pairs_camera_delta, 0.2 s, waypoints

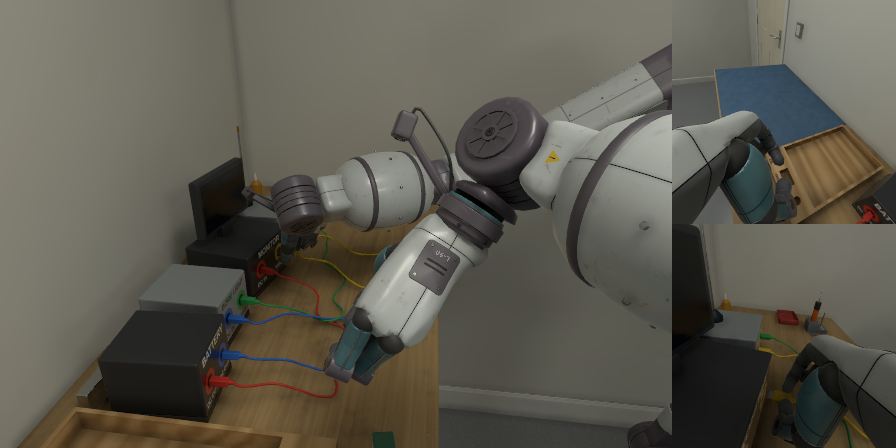R -92 68 1127, -28 74 61, 48 -45 76, 3, tips 24 41 133, 27 72 136, 9 56 79. L 9 124 539, -44 59 68, 34 -59 73, 10, tips 24 -37 134, 26 -80 135, 9 -55 93. Base. Camera 594, -3 -90 -43

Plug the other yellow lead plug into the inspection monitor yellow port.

R: position x=-9 y=-1 z=+3 rotation rx=+0.1 ry=-0.3 rz=-0.3 grip=-3 thumb thumb_x=+4 thumb_y=+24 thumb_z=-13 index index_x=+5 index_y=-23 index_z=-15 middle middle_x=+0 middle_y=+0 middle_z=+0 | L: position x=+1 y=+0 z=+0 rotation rx=-0.1 ry=-0.2 rz=-0.1 grip=-1 thumb thumb_x=+0 thumb_y=+0 thumb_z=+0 index index_x=+0 index_y=+0 index_z=+0 middle middle_x=+0 middle_y=+0 middle_z=+0 | base forward=+0 left=+0 turn_left=+0.0
